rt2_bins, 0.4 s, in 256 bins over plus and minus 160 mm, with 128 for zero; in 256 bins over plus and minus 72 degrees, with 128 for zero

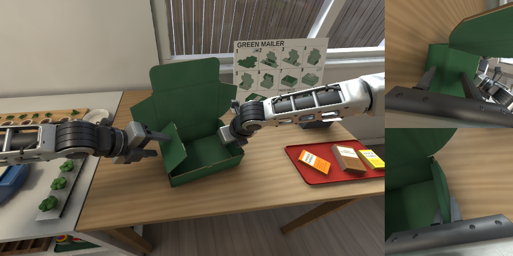R 464 -178 22, 35 8 -93, 22 -98 0, 9. L 413 54 102, 37 -64 -67, 15 -67 73, 60. Base. Head -7 46. Camera 119 -9 472, 69 -8 -72, -12 -99 0

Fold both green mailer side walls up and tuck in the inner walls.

0 128 128 128 128 128 128 239 130 118 115 161 128 132 135 128 128 128 128 128
